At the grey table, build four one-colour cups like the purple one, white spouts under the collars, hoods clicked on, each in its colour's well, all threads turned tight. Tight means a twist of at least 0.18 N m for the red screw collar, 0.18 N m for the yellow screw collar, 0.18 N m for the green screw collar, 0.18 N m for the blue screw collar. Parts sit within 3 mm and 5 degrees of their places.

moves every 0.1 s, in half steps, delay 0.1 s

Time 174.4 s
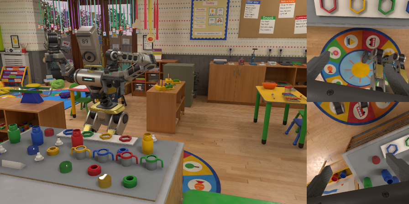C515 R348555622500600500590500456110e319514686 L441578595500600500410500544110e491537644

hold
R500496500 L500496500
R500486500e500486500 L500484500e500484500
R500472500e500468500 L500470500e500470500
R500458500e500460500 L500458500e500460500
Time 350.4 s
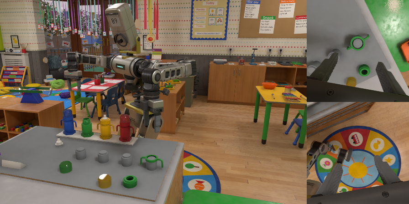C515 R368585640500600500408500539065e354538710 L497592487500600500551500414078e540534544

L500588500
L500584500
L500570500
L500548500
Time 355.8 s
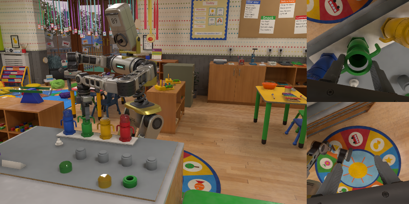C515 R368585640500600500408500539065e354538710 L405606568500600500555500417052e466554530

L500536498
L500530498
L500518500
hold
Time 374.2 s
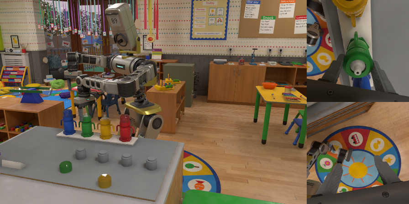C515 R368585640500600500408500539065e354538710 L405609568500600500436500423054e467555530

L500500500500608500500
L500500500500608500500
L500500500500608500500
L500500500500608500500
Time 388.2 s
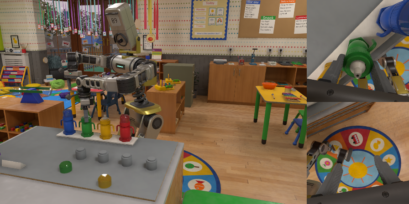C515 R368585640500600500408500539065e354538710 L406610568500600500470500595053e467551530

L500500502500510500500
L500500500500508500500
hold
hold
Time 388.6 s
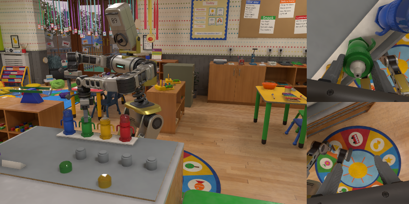C515 R368585640500600500408500539065e354538710 L405610568500600500475500597053e467551530

L500500500502512500500
L500500500500520500500
L500500502500514500500
hold
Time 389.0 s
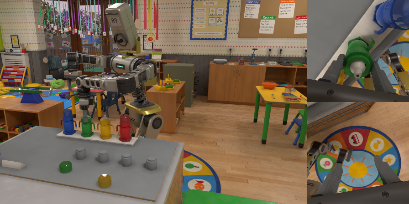C515 R368585640500600500408500539065e354538710 L405610568500600500483500598053e467551530

L500500500500504500500
hold
hold
L500500500500510500500
L500500500500516500500
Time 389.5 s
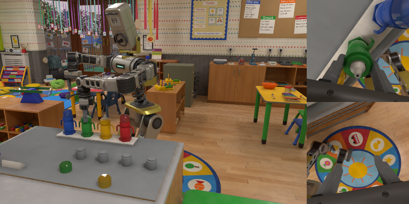C515 R368585640500600500408500539065e354538710 L405610568500600500484500599052e467551530

L500500500500514500500
hold
hold
L500500500500504500523
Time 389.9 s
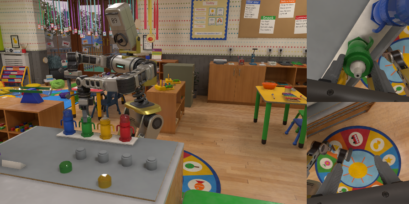C515 R368585640500600500408500539065e354538710 L405610568500600500489500599052e467551530

hold
L500500500500504500500
hold
L500494500
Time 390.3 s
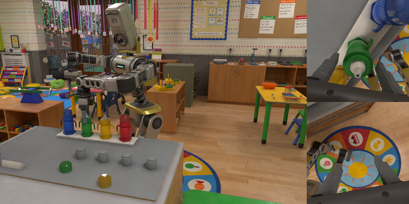C515 R368585640500600500408500539065e354538710 L405610568500600500491500600075e467551530

L500468500
L500438498500498500500
L499422482500492500500
L499426459500484502500
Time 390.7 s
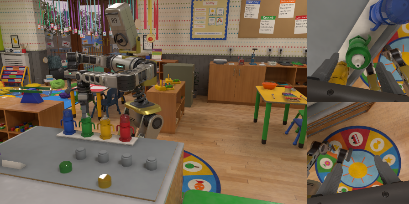C515 R368585640500600500408500539065e354538710 L405601567500600500490500600075e467548530

L499462433499470504500
L499502411499460504500
L497524402499458506500
L497534402497458506500
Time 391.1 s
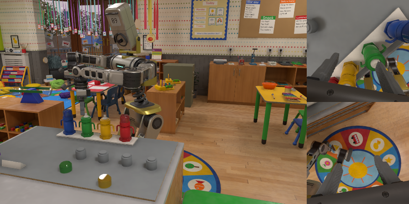C515 R368585640500600500408500539065e354538710 L405595551497600499466500594075e473544527

L498538404497460506500e527508495
L498536404497460506500
L498536404495458505500
L499536402495458503500
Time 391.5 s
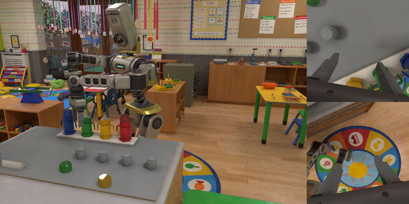C515 R368585640500600500408500539065e354538710 L405603530494600496439499579075e480546526

L499536402495458503500
L500536405495460503500
L500536405495460505500
L498536404493458505500
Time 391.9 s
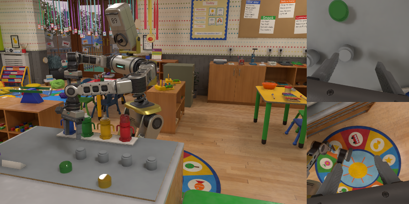C515 R368584640500600500408500539065e354538710 L405611508494599491417500556075e480550526

L498536404493458503500
L498534406494460501500
L498530418496466501500
L497524437496472501500
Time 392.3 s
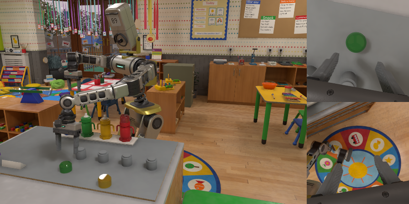C515 R368585640500600500408500539065e354538710 L406619487496599485404500527075e472553528

L498514465496484501500
L498504489
hold
hold
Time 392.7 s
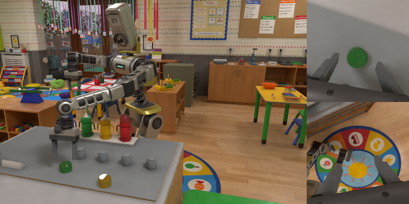C515 R368584640500600500408500539065e354538710 L406621480497599483402500517075e465555531

hold
hold
L500528502
L500554502
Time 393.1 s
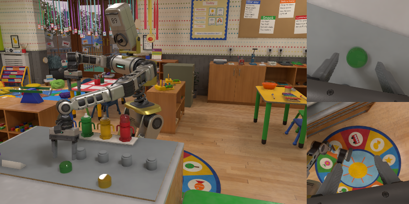C515 R368585640500600500408500539065e354538710 L405622480497598483402500517075e465555531

L500558502
L500544500
L500524500
L500508500
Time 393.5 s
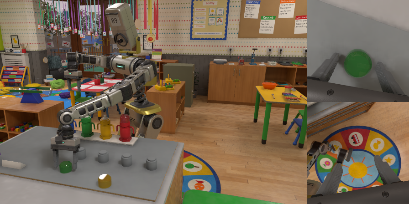C515 R368585640500600500408500539065e354538710 L406633481497599483402500517075e462560533

hold
L500500500500500500470
hold
hold
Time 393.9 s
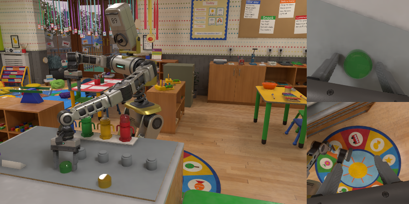C515 R368585640500600500408500539065e354538710 L405633481497599483402500518061e462561534

hold
L500494500
L501466504
L500436512
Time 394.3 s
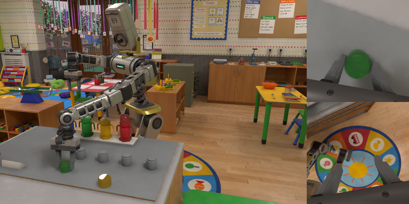C515 R368585640500600500408500539065e354538710 L405632481497599483402500518049e462561534

L501430543
L502438573
L503450590
L501460600
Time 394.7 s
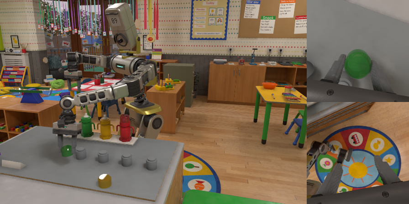C515 R368585640500600500408500539065e354538710 L405617492496598482402500518049e472554528

L501464602
L501464602
L501462602
L501462602
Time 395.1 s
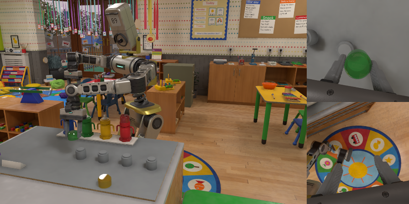C515 R368585640500600500408500539065e354538710 L405609514496598482402500518049e479550527

L501462602e490478500
L501464602e481482503
L501464602e473488505
L499464603e464488508
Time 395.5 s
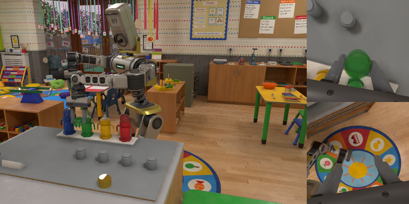C515 R368584640500600500408500539065e354538710 L406601537497598483402500518049e478546527

L499462601e460484509
L501466600
L503482592
L501502577
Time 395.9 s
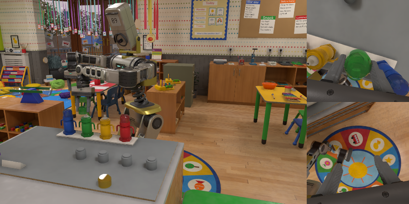C515 R368585640500600500408500539065e354538710 L405593559497598483402500518049e469543529

L500528547
L501546520
L499534504
hold
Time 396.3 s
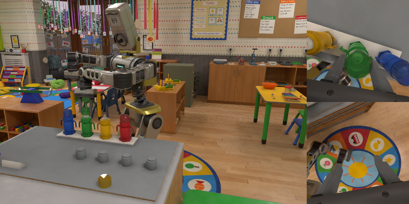C515 R368585640500600500408500539065e354538710 L406600568497599483402500517049e463546531

hold
hold
L500510500500500500490
L500522498
L500524498
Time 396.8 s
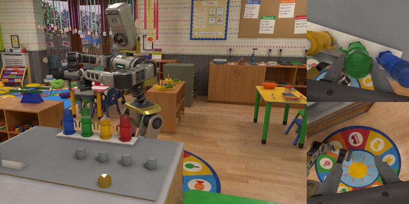C515 R368585640500600500408500539065e354538710 L405601568497599483402500518051e463547531

L498522498
L498520500
L500526500
hold
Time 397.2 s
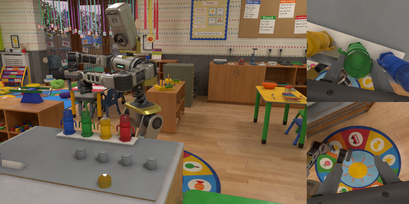C515 R369584640500600500408500539065e354538710 L405604568497598483402500517051e463549531

hold
L500512500
L500502500500500500525
L500500500
hold
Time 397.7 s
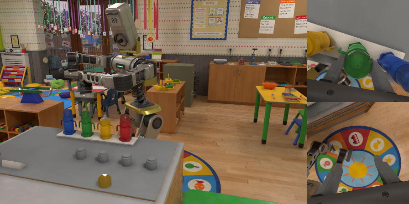C515 R368585640500600500408500539065e354538710 L405604567497598483402500517056e463548531

hold
L500494498
L500466498
L504438490502494500500
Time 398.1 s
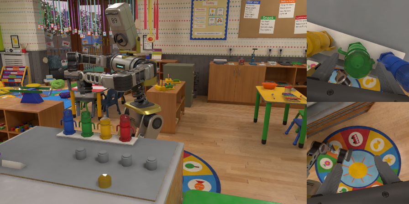C515 R368584640500600500408500539065e354538710 L405604567497598483402500517076e463548531

L517442462506474499500
L532468430508452499500
L539498413510440500500
L540518407512436502500
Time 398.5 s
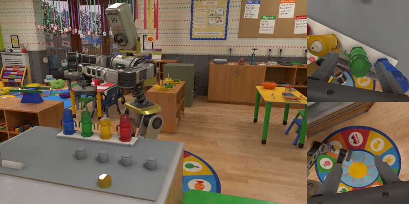C515 R368585640500600500408500539065e354538710 L409593559500599486400500498076e470544528

L541528406511436504500
L539528405510436504500
L538528407510436504500
L538528407507436505500e565502499
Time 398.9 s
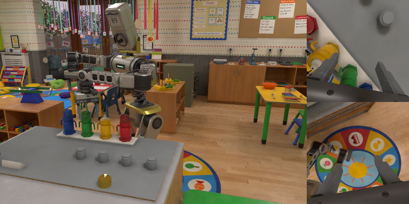C515 R368584640500600500408500539065e354538710 L418598539502600496413500451076e487547525

L539526405507436507500
L537526405507436509500
L537528405504436511500
L535526404502436511500
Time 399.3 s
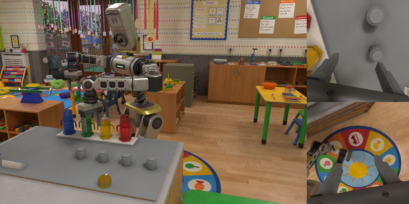C515 R368585640500600500408500539065e354538710 L427604518497600502447500415076e500548526

L535526403502436511500
L537526403502436511500
L537526401500436510500
L535526401498436512500
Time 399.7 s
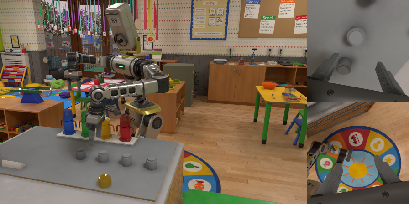C515 R368585640500600500408500539065e354538710 L435610496488599501494500400076e507550527

L535526401496436511500
L537528401494436509500
L537528401494438509500
L535526403492440509500
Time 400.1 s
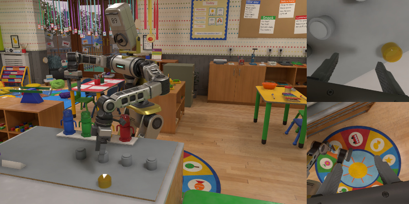C515 R368584640500600500408500539065e354538710 L444616474482598492543500410076e506552527

L530520418493448507500
L523516439493460505500
L510508467495478503500
L502502490
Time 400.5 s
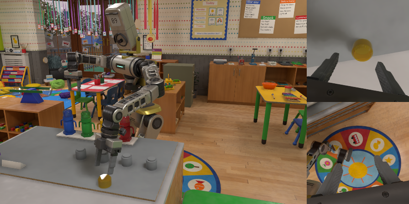C515 R368585640500600500408500539065e354538710 L451621456482596480575500434076e500555527

hold
hold
L498528500
L498554500
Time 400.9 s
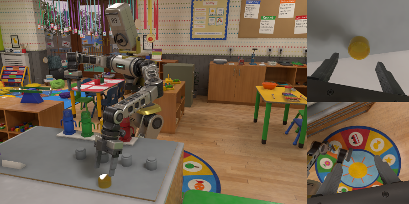C515 R368584640500600500408500539065e354538710 L452621455482596479577500436076e499555527

L498558502
L498546502
L498526502
L500508500500500500470
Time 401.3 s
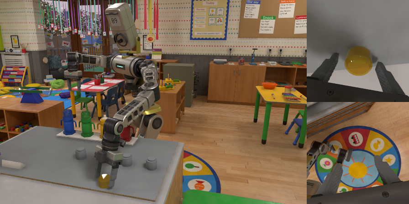C515 R368585640500600500408500539065e354538710 L451633455482596479576500436076e495560527

hold
hold
hold
L500494502
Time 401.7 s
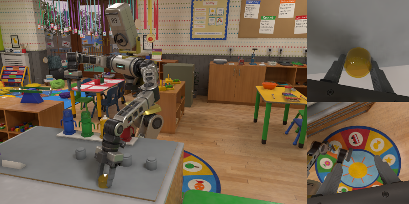C515 R368585640500600500408500539065e354538710 L451633455482596479577500436049e495561527

L497474516500508500500
L494454535500518500496e553464497
L489450565500532500500
L484458593500546500500
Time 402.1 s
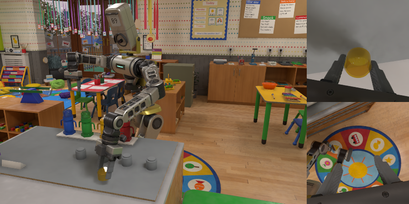C515 R368585640500600500408500539065e354538710 L450626460480596480570500429049e501557527

L482462604500552500500
L480462606502552500500
L478462604502552500500
L480462604502552500500
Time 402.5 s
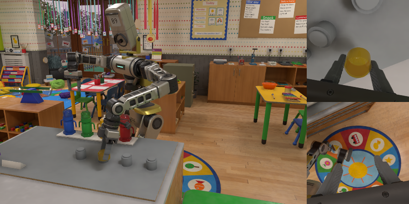C515 R368584640500600500408500539065e354538710 L446618483474596489538499408049e516551530

L482462606502552498500
L480462604502552498500
L480462604500554500500
L482462604500554500500
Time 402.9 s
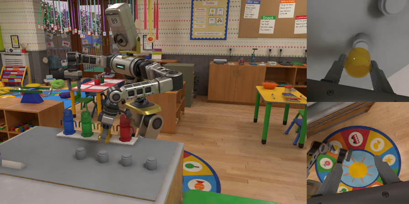C515 R368585640500600500408500539065e354538710 L441609506473596500500499400049e523548532

L484460605502552500500
L482462604502552500500
L482462604502552500500
L482462604502552500500
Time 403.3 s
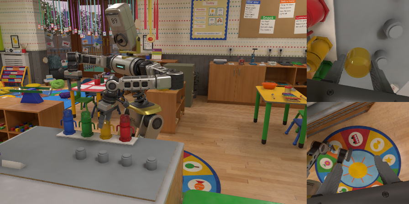C515 R368585640500600500408500539065e354538710 L438601529474596510460499408049e524547533

L484462603500552500500e468498486
L485466601500550498500e456494482
L486482595500546498500
L488502583502540500500
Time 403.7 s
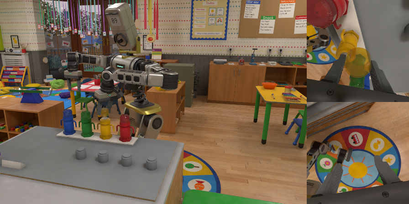C515 R368584640500600500408500539065e354538710 L434593552481596519428499430049e517546530

L493528552502526500500
L497544520
L499532504500502500500
hold
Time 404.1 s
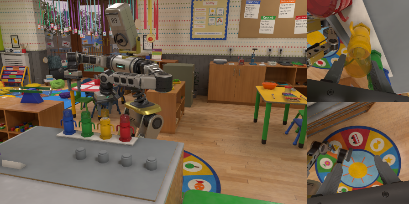C515 R368585640500600500408500539065e354538710 L432599561484596523418500443049e510548528

L500502498
L500500498
hold
hold
L500510500500500500490
